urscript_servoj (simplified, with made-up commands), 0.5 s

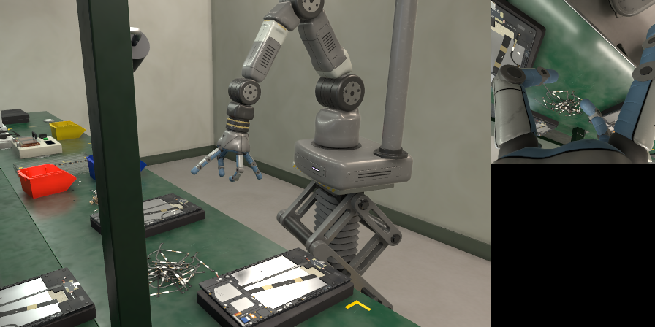R joints -9 25 125 2 17 -91, 377 62 141, 22 4 -97, -16 99 1, 43, tips 0 -33 115, 96 0 108, 0 23 111, -96 0 108. Torso joints 237. Camera 670 1047 489, -32 -90 -29, -94 33 0
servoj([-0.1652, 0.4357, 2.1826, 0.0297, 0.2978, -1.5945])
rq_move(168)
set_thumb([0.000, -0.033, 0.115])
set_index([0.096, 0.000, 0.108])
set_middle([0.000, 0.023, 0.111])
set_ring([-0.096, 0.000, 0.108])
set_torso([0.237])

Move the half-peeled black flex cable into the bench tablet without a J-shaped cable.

servoj([0.0704, 0.7251, 1.9380, 0.3571, 0.2154, -2.1828])
rq_move(217)
set_thumb([0.000, -0.020, 0.111])
set_index([0.095, 0.000, 0.109])
set_middle([0.000, 0.011, 0.111])
set_ring([-0.095, 0.000, 0.109])
